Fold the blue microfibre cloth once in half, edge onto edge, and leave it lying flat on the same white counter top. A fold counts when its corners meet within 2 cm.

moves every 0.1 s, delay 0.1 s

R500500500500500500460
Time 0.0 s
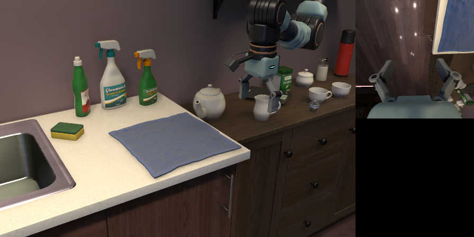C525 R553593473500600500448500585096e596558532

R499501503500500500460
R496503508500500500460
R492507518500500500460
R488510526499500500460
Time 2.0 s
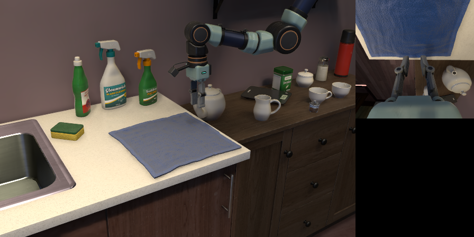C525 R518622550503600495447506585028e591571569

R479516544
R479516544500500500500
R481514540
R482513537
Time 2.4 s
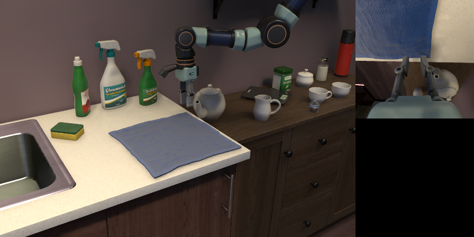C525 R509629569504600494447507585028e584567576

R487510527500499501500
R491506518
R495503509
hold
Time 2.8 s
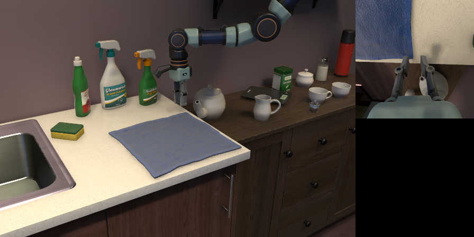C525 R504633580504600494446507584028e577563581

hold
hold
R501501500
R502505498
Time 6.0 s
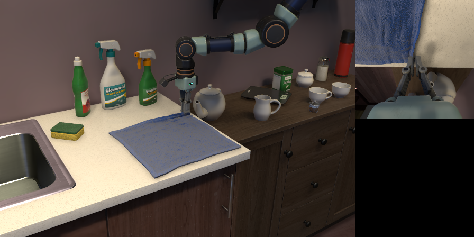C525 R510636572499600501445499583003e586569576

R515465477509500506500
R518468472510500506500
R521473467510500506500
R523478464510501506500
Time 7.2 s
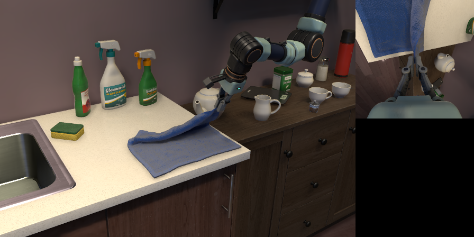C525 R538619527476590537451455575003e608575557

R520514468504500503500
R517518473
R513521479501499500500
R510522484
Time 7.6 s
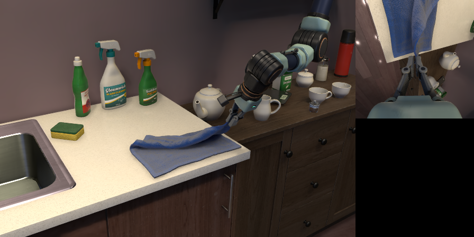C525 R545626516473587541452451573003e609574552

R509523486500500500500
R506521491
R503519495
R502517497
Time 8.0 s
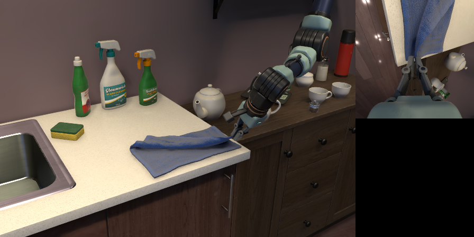C525 R549636510473586542452450572003e608572547

R501513497
R501507499
hold
hold
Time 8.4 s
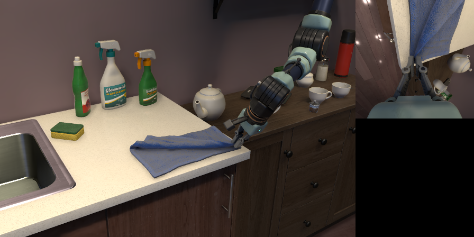C525 R549640510473587542452450572003e608571546

hold
R500499500500500500523
hold
R500498499
R501496498
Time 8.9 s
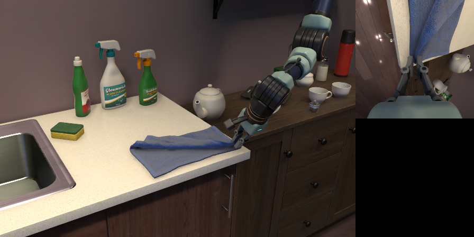C525 R549640510473587542452450572011e608571546

R503493495
R505491493
R503485490497500498500
R500479488494500496503
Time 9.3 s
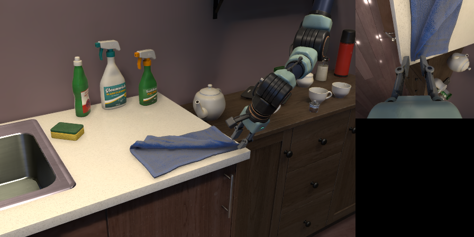C525 R550637508473587542452450572026e608571546

R493477491490500494500
R488478496488500492500
R486480500488500492500
R489484499490500493500
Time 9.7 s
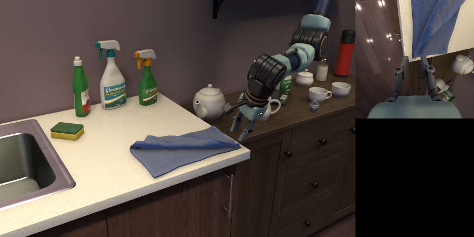C525 R548627504480594529448465578029e606571548

R492489499493500495500
R494492499496500497500
R497497500498500498500
hold
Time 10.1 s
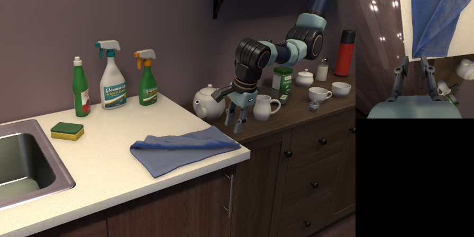C525 R544621504488598517446479581029e603571549

hold
hold
B503499500
B512495500
R499499500 B525489500
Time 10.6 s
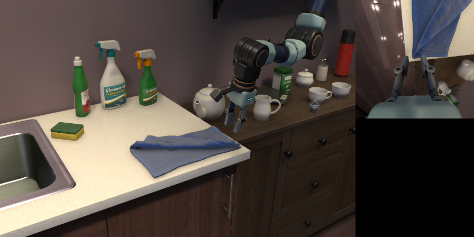C525 R543622504489598517446480581029e602571549

B537484500
B547480500
B553477500
B555476500
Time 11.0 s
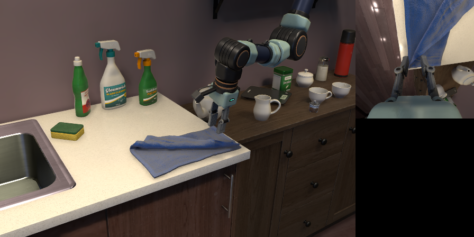C525 R528621501489598517446479581029e586571547

B552477499
B548479499
B541483500
B530487500
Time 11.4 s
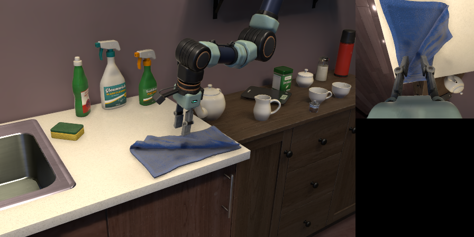C525 R499621498489598517446479582029e557571543

B517492500
hold
hold
hold
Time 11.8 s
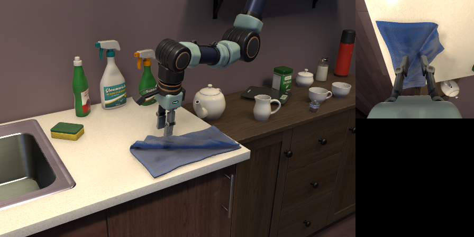C525 R492621497489598517446480582029e551571542

R500500500
hold
hold
hold
R499501503499502500500
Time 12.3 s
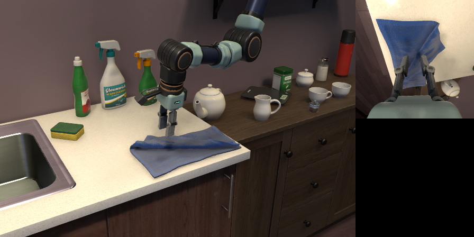C525 R493621497489598517446480582029e552571543

R498502506499504500500
R496504511498508499500
R494505514496511499500
R493507518495513500500
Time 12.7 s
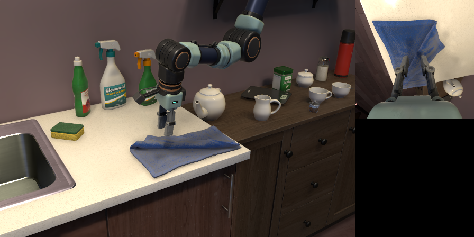C525 R492622500490598516451481585029e552571544

R493508520495515500500
R492508521495516499500
R491507521495516499500
R492507521495515499500
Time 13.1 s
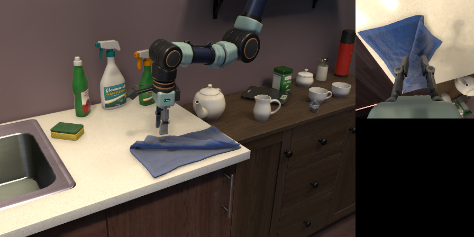C525 R489626508494599510471489595029e552573550

R493508521495515499500
R492508521495516500500
R491508521495516500500
R492508521495515499500
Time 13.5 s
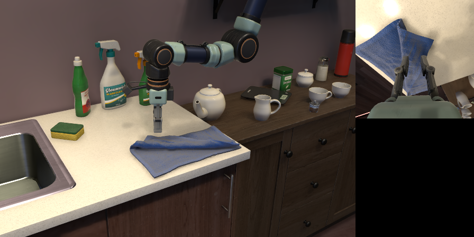C525 R485629519497600502498498600029e552575557

R492507521495515499500
R492506519496514500500
R493506517497512500500
R496505511497508500500
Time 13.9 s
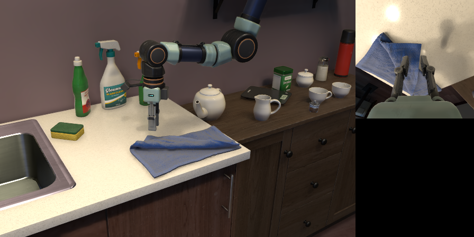C525 R481632527498600496518504598029e553576560

R497503507498506500500
hold
hold
hold
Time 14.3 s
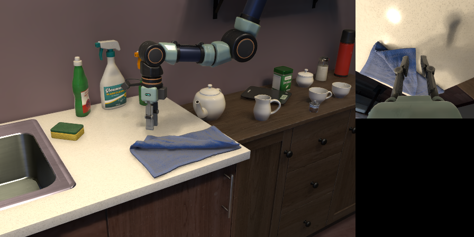C525 R480634530498600493527507596029e553576562

hold
R500506501
R500512501
R500516501500499500500
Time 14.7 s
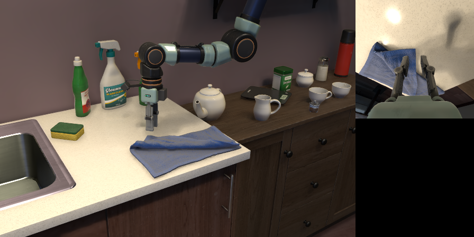C525 R480635530498600493527507596029e553576562

R499518500
R500518500500499500500
R500514500500499500493
R500507499
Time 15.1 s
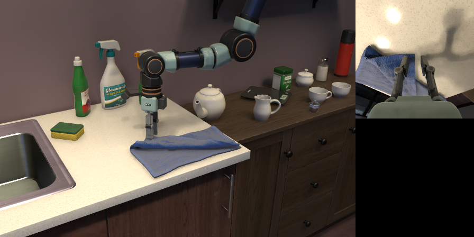C525 R480643530498600493526507596029e552576562

R499503498500500500487
R500503498
R501503498500500500494
R500504497
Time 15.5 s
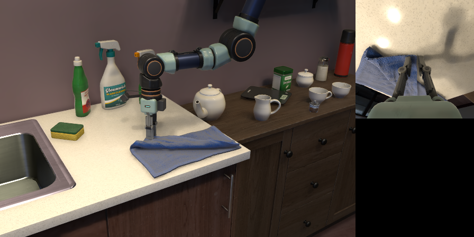C525 R479643529498600493525507596015e551575561

R500504498501500500494
R500504497501500500494
R500504496500500500495
hold
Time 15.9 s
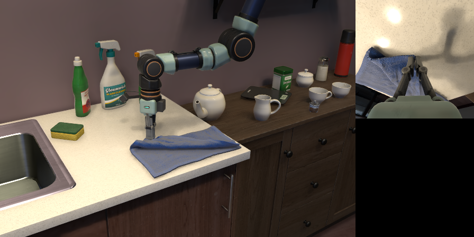C525 R479643528498600493525507596003e551575560

hold
hold
R501504499500500500490
hold
hold
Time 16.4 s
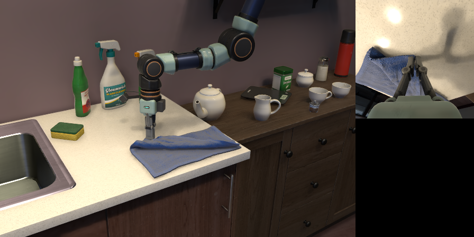C525 R479643528498600493525507596003e550575560

R502498497501499500500
R502491494503498500500
R502480490505497502500
R502469485507495503500
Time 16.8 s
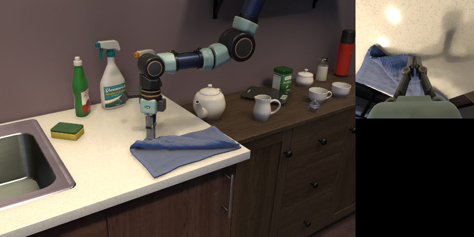C525 R479641526497600496524505597003e551575559

R505463480509492504500
R504461475510489504500
R506467472509487504500
R506473467508486505500
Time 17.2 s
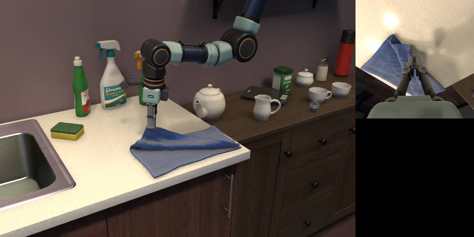C525 R481625517490599508510493599003e551574553

R508479466508486505500
R507483466508485506500
R507488467507485506500
R507493466507486507500
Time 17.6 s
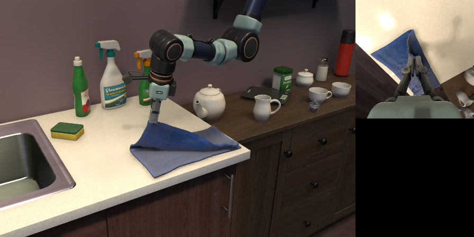C525 R484617504480597516492483598003e551572546

R508499466507486508500
R508505465506486508500
R507513466506486508500
R507518468505487508500
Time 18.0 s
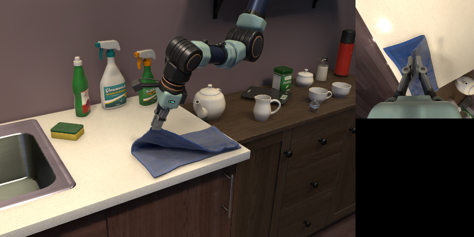C525 R487616489466592520475471592003e553569537

R507523473504489507500
R505526478502493505500
R503528481501496503500
R503526485500498501500
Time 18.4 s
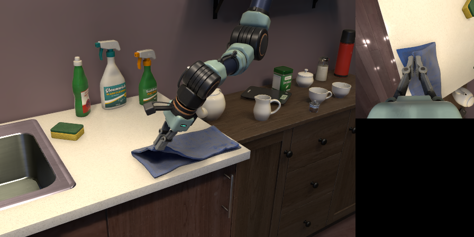C525 R490626476454586521465461585003e555566530

R502524490499499500500
R501520495
R500517497
R501513497
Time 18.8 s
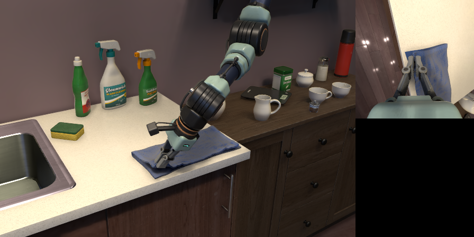C525 R491637471452586520464460584003e553560522

R500508498
hold
R500500500
hold
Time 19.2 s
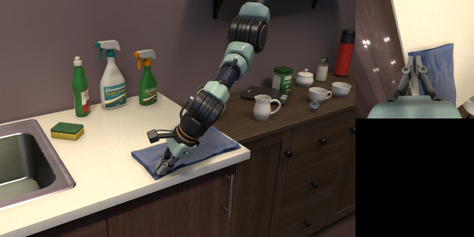C525 R491640471452586519464461584003e552558520

hold
R500499500500499500523
hold
R501498500
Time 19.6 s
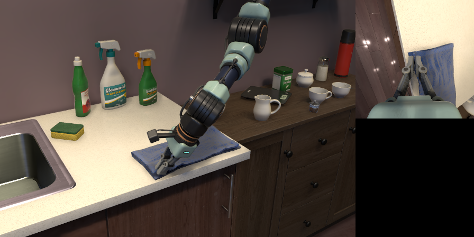C525 R491640471452586519463461584005e552559521

R501496498
R503493494
R507490492500500500540
R516486495500500499540
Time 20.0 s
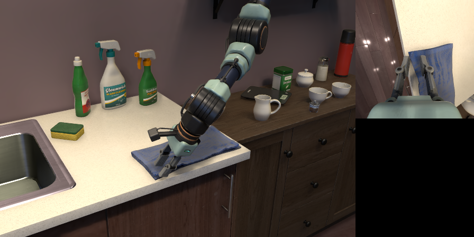C525 R491638470452586519463461584026e553559521

R526484502499500497540
R535485513498499494540
R541488524498498492540
R543490529498498492500
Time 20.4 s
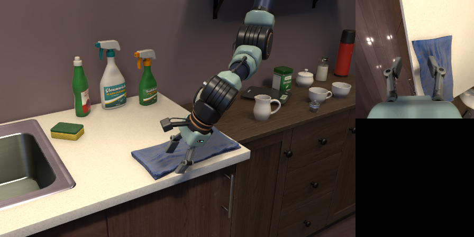C525 R505630472458589516459466585076e563570534

R544489529497499492500
R544489529498499492500
R545489530498498492500
R544488528498498491500
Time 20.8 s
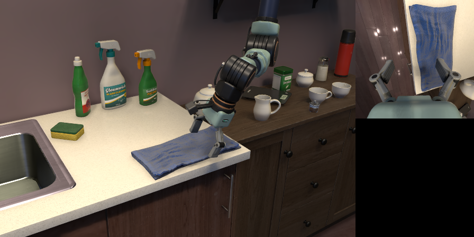C525 R524625484468594511453475585095e572578551

R544488529498499491500
R540490526498499492500
R535492523499499493500
R526494517499499494500
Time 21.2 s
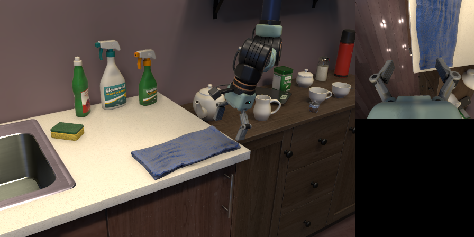C525 R540620495477597506449483584095e577580562

R516496511
R507498505500500498500
R502500501
hold
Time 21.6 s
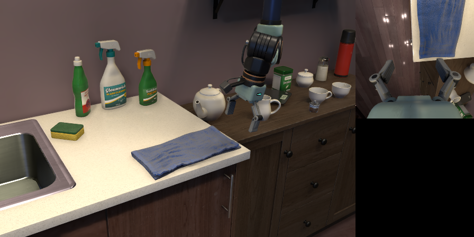C525 R548618500483598504447487584095e579581568

hold
hold
hold
hold
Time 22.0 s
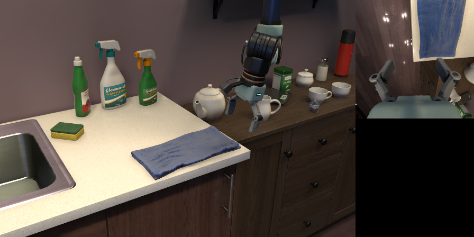C525 R548618500483598505447487584095e579581568

hold
hold
hold
hold
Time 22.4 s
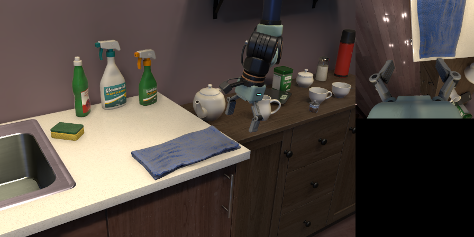C525 R548619500483598505448487584095e579581568

done
